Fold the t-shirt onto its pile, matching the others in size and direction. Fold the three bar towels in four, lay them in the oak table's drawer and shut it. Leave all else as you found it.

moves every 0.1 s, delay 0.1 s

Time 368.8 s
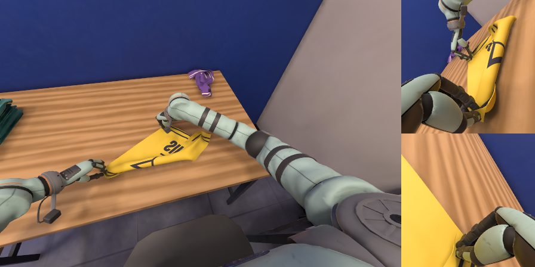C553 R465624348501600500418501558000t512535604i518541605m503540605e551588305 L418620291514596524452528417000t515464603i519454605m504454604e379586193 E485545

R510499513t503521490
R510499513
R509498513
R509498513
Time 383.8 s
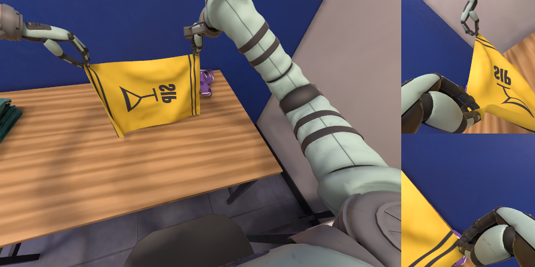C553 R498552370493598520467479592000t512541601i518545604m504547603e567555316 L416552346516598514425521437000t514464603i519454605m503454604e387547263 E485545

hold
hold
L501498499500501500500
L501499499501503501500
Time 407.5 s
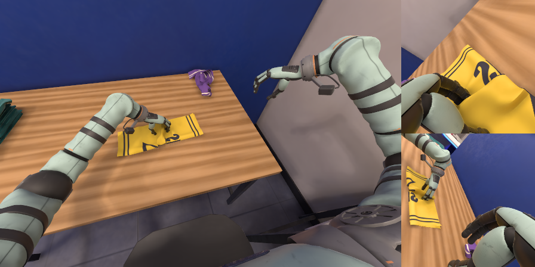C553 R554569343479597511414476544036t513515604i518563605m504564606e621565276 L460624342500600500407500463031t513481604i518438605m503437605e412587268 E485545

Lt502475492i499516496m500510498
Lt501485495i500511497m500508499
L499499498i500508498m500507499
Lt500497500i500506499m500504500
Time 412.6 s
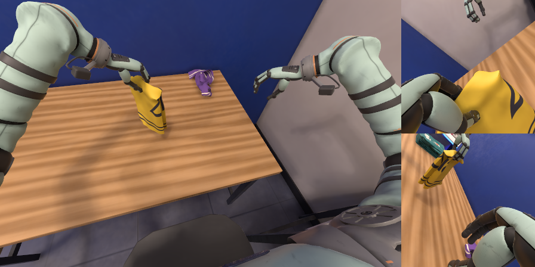C553 R555569343479597511414476544036t513515604i518563605m504564606e621565276 L456566339507600505416508446000t515463602i517449605m503452605e398559272 E485545

hold
hold
hold
hold
hold
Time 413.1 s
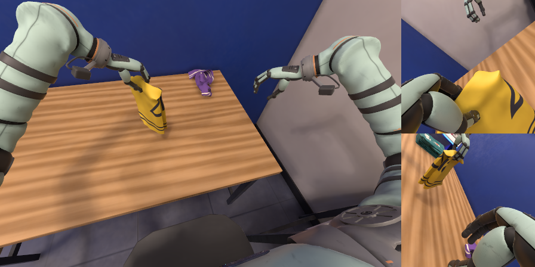C553 R555569343479597511414476544036t513515604i518563605m504564606e621565276 L456566339507600505416508446000t515463602i517449605m503452605e398559272 E485545

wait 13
B500500501
B501503507
B501509517
L497499499500500499500 B502514528
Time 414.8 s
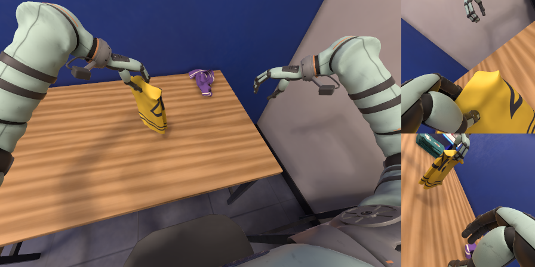C553 R554570343478597511414476544036t513515604i518563605m504564606e619565277 L456566339506600505416508446000t515463602i517449605m503452605e396559270 E485545

B502519539
B502523548
B503527556
B504531563
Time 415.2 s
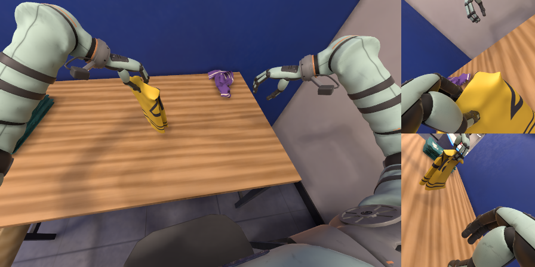C553 R554569343479597511414476544036t513515604i518563605m504564606e618565279 L455566338507600505416509446000t515463601i517449605m503452605e395560269 E485545

B503534569
B503536573
B504537576
B503538578
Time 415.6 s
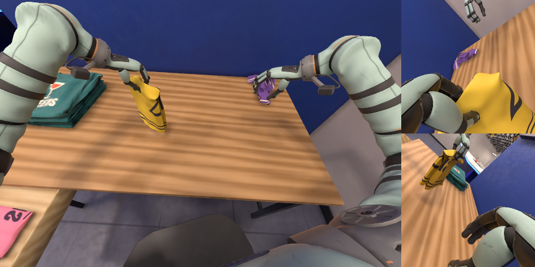C553 R554569343479597511414476544036t513515604i518563605m504564606e617565279 L456566338507600505416509446000t514463602i517449605m503452605e394560268 E485545

B503538577
B503536574
B503534571
B503532566
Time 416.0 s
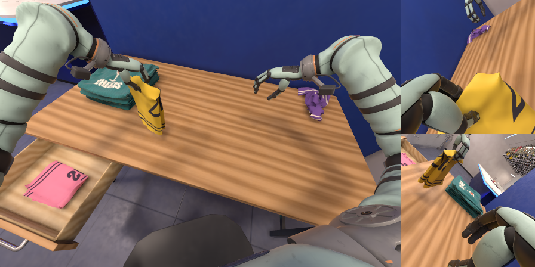C553 R555569343479597511414476544036t513515604i518563605m504564606e619565278 L456566338508600505416509446000t514463602i517449605m503452605e396560268 E485545

B503530560
B503526553
B503521543
B502516533
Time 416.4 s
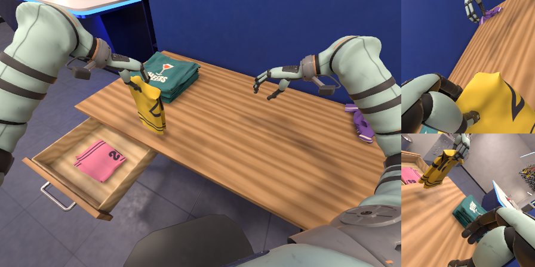C553 R555569343479597511414476544036t513515604i518563605m504564606e621565277 L456566339508600505416509446000t514463602i517449605m503452605e398560270 E485545

B501511523
B501506512
hold
hold
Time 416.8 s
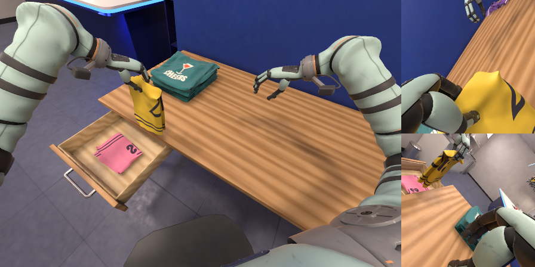C553 R555569343479597511414476544036t513515604i518563605m504564606e622565276 L456566339508600505416509446000t514463602i517449605m503452605e399560272 E485545

hold
hold
hold
hold
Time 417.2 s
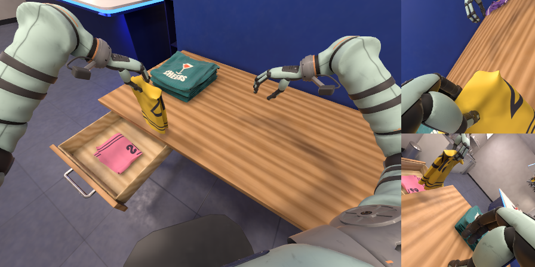C553 R554570343479597511414476544036t513515604i518563605m504564606e621565276 L456566339507600505416509446000t514463602i517449605m503452605e398560272 E485545

hold
hold
hold
hold
